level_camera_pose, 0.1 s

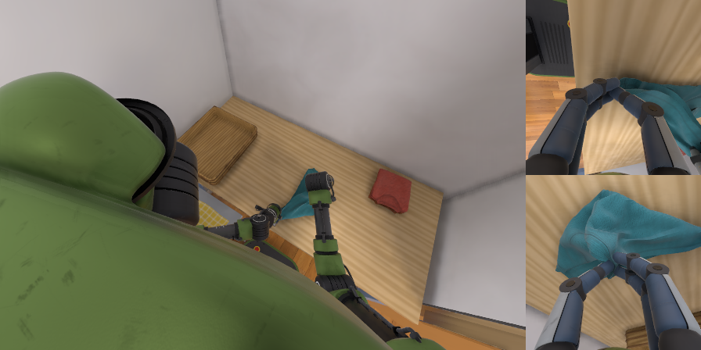R 252 808 318, -3 100 6, -85 0 -52, 0, tips 0 -7 146, 12 8 146, -12 6 148. L 67 873 213, 21 97 11, 47 -20 86, 0, tips 0 2 145, 12 0 146, -12 -5 147. Base. Camera 924, 0 89 45, 100 0 0
R563702329497600506415500448000t500500500i500500500m500500500 L517718303521597511547480586000t500500500i500500500m500500500 B500500500

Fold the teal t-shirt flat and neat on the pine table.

R563703330496600506416500446000t500524486i500483492m500479489 Lt500478486i500516491m500520490
